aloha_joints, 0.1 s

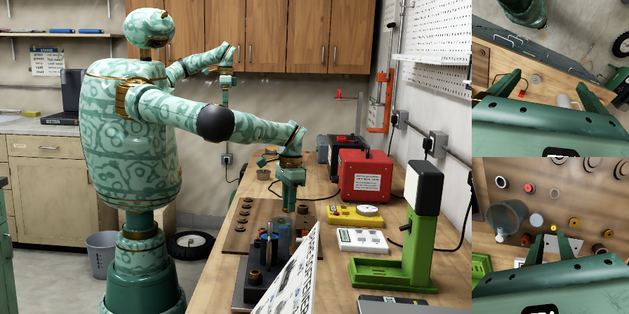R joints 88 48 -99 94 112 -92 60, 487 -273 91, 0 -1 -100, -25 97 -1, 27. L joints 135 79 -107 130 157 -129 98, 309 341 310, 0 0 -100, 0 100 0, 110. Torso joints 414. Base. Camera 276 -1489 542, 4 97 -24, 100 -4 1
[2.353, 1.380, -1.872, 2.265, 2.741, -2.252, 1.716, 1.00, 1.535, 0.840, -1.726, 1.640, 1.954, -1.611, 1.042, 0.25, 0.414, 0.000, 0.000, 0.000]

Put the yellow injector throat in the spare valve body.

[2.353, 1.381, -1.872, 2.265, 2.742, -2.252, 1.716, 1.00, 1.489, 0.806, -1.736, 1.598, 1.910, -1.551, 1.130, 0.25, 0.414, 0.000, 0.000, 0.000]
